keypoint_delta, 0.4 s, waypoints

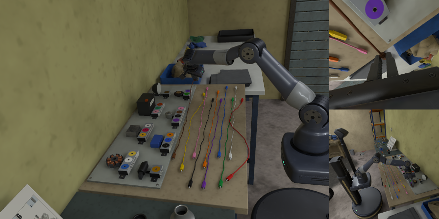R 123 597 1502, 15 78 61, -84 -22 49, 12. Base. Camera 684, -5 46 88, 99 11 0

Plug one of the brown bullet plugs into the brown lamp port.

R477449508453527464484527462 B500500500
